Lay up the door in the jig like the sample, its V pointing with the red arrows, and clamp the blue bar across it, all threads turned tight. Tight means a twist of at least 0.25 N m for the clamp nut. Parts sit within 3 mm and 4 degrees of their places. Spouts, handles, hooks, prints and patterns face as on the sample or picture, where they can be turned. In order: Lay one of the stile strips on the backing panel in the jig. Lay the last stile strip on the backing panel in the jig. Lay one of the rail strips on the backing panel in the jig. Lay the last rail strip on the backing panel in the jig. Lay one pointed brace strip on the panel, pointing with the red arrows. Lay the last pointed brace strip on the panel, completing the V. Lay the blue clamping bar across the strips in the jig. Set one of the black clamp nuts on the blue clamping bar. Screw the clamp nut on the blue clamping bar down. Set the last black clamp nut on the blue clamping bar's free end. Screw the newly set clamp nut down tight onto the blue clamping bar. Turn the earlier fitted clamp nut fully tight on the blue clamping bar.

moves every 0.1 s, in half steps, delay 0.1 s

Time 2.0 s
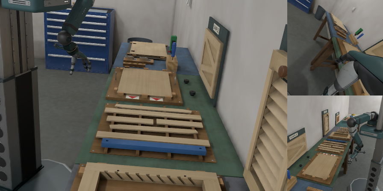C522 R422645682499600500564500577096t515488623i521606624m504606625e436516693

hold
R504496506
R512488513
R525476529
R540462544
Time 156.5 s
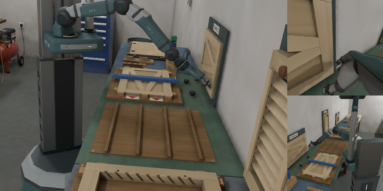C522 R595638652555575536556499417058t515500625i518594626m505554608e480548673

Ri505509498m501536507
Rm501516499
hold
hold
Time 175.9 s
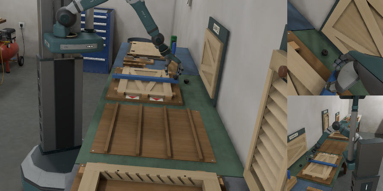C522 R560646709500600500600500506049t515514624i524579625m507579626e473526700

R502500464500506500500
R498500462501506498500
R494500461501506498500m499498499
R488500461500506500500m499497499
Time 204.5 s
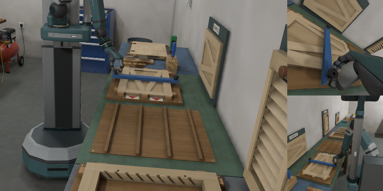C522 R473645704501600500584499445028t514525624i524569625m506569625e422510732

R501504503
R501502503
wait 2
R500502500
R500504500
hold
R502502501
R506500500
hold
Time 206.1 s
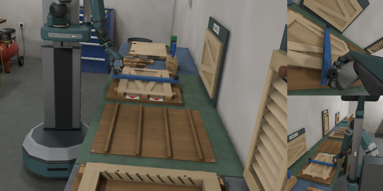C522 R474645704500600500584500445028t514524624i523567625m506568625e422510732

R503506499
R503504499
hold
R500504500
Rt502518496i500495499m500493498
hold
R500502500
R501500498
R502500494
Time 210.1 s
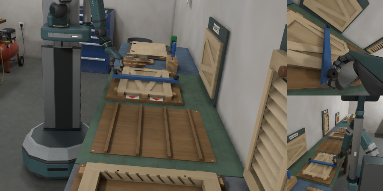C522 R473645703500600500584500445028t515525624i525568625m506569625e422509732

R500504500
hold
R500506500
hold
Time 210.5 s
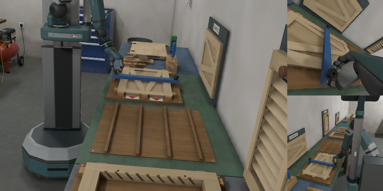C522 R473645703500600500584500445028t516525624i524568625m506569625e422510732

hold
R499504502
R499502502
R499500502
R503498503
R504500501t500516495
hold
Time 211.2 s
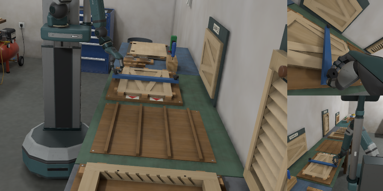C522 R473645704500600500584500445028t516525624i524568625m506569625e422509732

R503498499
hold
R500500500
R500502500
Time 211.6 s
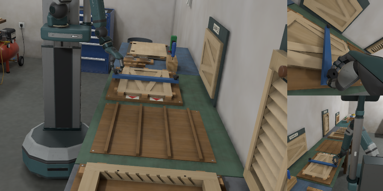C522 R474645704500600500584500445029t515524624i524568625m506569625e422509732

R500504500
R500504500
R501504498
R503504499
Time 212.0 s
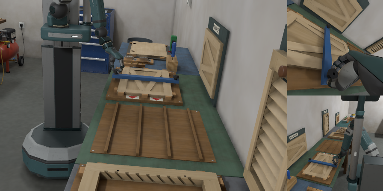C522 R474645704501600500584500445029t515524624i524568625m506569625e422510732

R503502497
R499500497
hold
R498502499
R498504499
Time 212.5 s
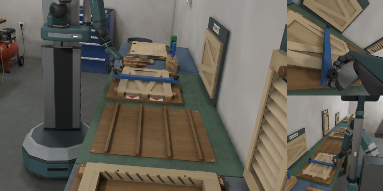C522 R474645703500600500584500445029t515524624i524567625m506568625e422510732

hold
R500506500
R501504498
R498500495
R496502499
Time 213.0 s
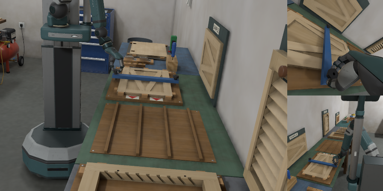C522 R473645703500600500584500445029t515524624i524568625m506568625e422510732

hold
R497504501
hold
R498506499
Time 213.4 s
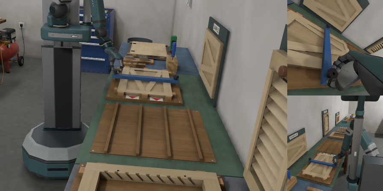C522 R473645703500600500584499445029t516524624i524568625m506568625e422510732

R498504499
R496502499
R497502501t499517497
hold
R497504501
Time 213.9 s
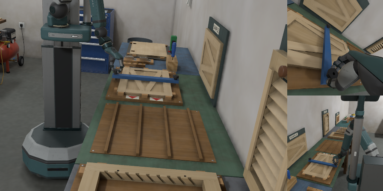C522 R473645704501600500584499445028t516525624i524568625m506569625e422510732

hold
R498506499
R497504501
R497502501
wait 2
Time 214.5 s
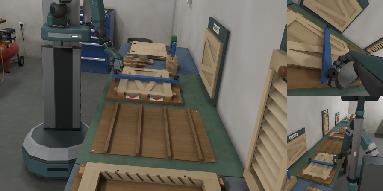C522 R473645704500600500584500445028t516525624i524569625m506569625e422509732

hold
R500506500
R499504502
R497502503t499516495i499493498m500491497
R497502501
R499500502
R499498502
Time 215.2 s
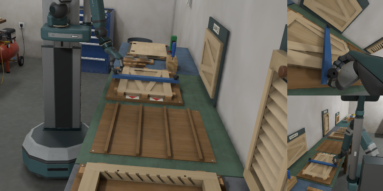C522 R473645704500600500584500445028t515526624i524569625m506570625e422509732

hold
R499502502
R499504502
R500504500
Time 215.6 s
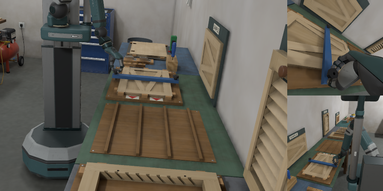C522 R473645704501600500584500445028t514526624i524569625m506570625e422509732

R500504500
R499504502
R501502503502500501500
R502500501
hold
R500504500
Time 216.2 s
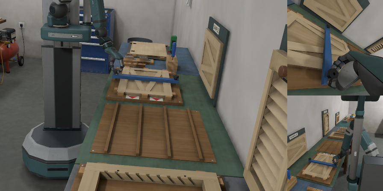C522 R473645704500600500584500445028t514525624i524568625m506569625e422510732

Rt502516496
R500504500
R502504501
R504502500
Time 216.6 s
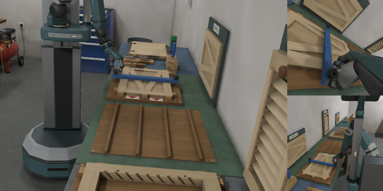C522 R473645704500600500584500445028t514525624i524568625m506569625e422510732

R503502499
R500502500
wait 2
R500504500t503517496i499494499
R503502499
R503500499
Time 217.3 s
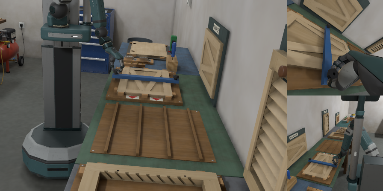C522 R473645704500600500584500445028t514525624i524568625m506569625e422510732

hold
R500502500
R500504500
R500504500500500500500
hold
R503504497
R504502495
